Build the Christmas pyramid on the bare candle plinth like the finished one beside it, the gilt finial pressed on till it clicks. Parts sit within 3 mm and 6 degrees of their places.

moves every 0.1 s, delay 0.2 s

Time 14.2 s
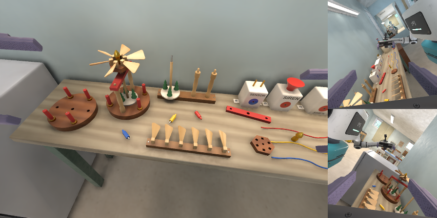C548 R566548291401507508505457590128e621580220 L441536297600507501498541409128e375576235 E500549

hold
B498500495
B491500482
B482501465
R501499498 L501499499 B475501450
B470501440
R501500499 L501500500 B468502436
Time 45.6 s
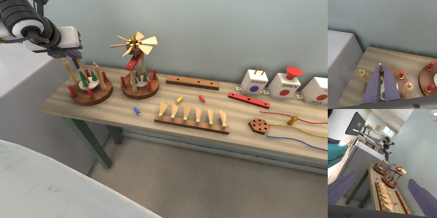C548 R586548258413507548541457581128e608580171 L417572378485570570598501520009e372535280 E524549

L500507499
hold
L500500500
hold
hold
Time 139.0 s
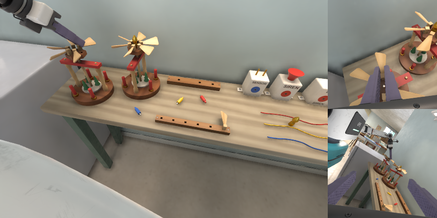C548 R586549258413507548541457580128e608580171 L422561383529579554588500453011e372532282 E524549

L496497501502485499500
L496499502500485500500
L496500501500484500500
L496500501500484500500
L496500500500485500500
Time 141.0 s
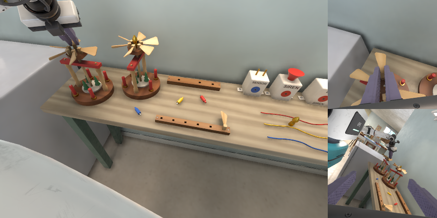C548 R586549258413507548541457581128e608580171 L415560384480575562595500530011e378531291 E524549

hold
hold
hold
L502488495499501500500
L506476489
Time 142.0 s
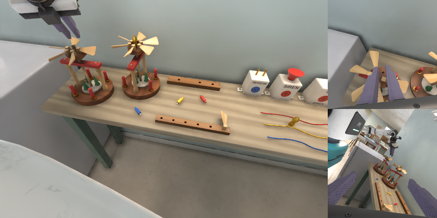C548 R586549258413507548541457581128e608580171 L425550375482576563596500527017e379530293 E524549

L547508476499505500500
L547510477499505500500
L548511477500505500500
L548512477500505500500e525493522
L547514478499506499500
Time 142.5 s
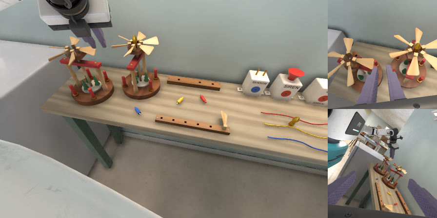C548 R586548258413507548541457581128e608580171 L453553360488575565598501518020e391526305 E524549

L547514479499506499500
L548515479500506500504e534488520
L548516479500506500500e537479516
L547516480500506499505e539481514
L547517480499506499500e542482512
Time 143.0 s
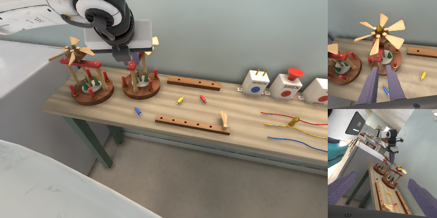C548 R586549258413507548541457581128e608580171 L476561349494575566600501508020e405522314 E524549

L547517480499506500506e545486511
L547517481500506500500e547495510
L547518481500506499500e547501508
L547519481499506499500e547504505
L547519482499506500500
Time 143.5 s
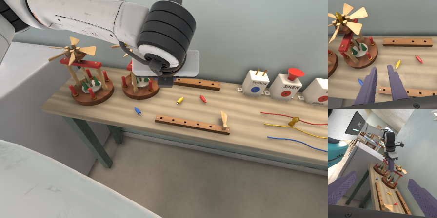C548 R586549258413507548541457581128e608580171 L505571337502575566600501497026e435514322 E524549

L547520482500506499500
L547521482500506499500
L546522483500506499500
L545523484500505500500
L544526486500505500500
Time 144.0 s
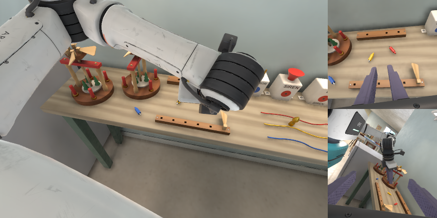C548 R586548258413507548541457581128e608580171 L528581328508576565599500487026e456519322 E524549

L542529488500505499500e536516488
L535532493500504499500e528515489
L527534499500503499500
L515531504
L506523507500502499500
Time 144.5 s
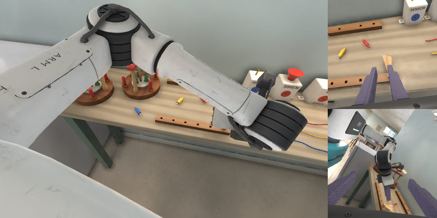C548 R586549258413507548541457581128e608580171 L550597322513576564598501480026e477527316 E524549

L501513505
hold
hold
hold
hold
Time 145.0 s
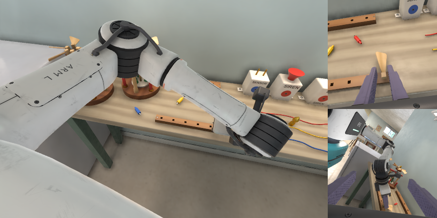C548 R586548258413507548541457580128e608580171 L553605324515575564598500478026e480533315 E524549

L501499501499499500500
L502498501499499501474
hold
hold
L500500500
hold
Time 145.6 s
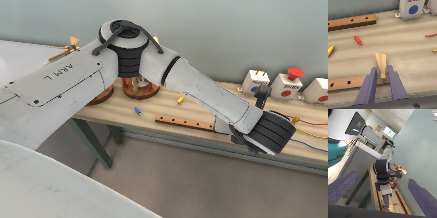C548 R586548258413507548541457581128e608580171 L553605325513576563598500479020e480533315 E524549

hold
L500498500
L500488500
L497475501
L488465505500501500500
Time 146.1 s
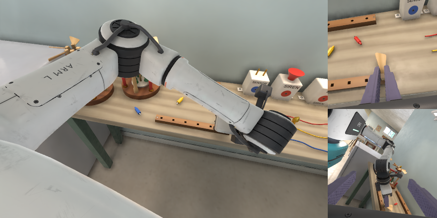C548 R586548258413507548541457581128e608580171 L553604325513576563598501479011e480533315 E524549

L477460510500503500500
L468461514500504500500
L463465516499504500500
L459468517499504500500
L457470518500504501500e444482506
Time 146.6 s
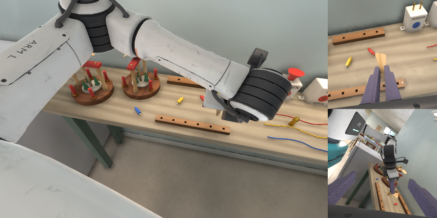C548 R586548258413507548541457580128e608580171 L542584329517576563596500474011e467522320 E524549

L456473518500505501500e442485501
L456475518499505501500e439490497
L455476518499505501500e438495493
L455476518500506501500e438499488
L455477519500506500500e439502482
